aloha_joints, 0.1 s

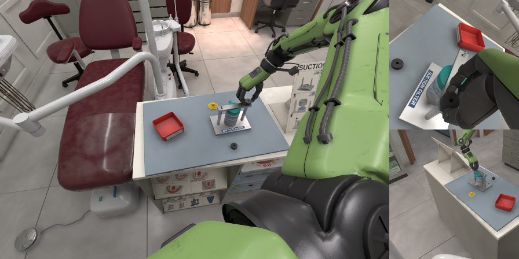R joints -58 122 65 62 63, 439 -494 150, -9 -6 -99, 36 93 -8, 17, tips 15 30 124, 23 65 125, 5 59 124, -10 41 64. Torso joints 708. Base. Camera 114 -39 654, 50 -30 -81, -52 -86 0
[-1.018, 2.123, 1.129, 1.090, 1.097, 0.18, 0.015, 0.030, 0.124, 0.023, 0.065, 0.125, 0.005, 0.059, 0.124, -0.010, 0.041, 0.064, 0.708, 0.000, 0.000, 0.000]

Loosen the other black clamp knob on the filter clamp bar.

[-1.093, 2.193, 1.058, 1.222, 0.844, 0.01, 0.019, 0.064, 0.108, 0.021, 0.047, 0.117, 0.006, 0.046, 0.117, -0.010, 0.041, 0.061, 0.708, 0.000, 0.000, 0.000]
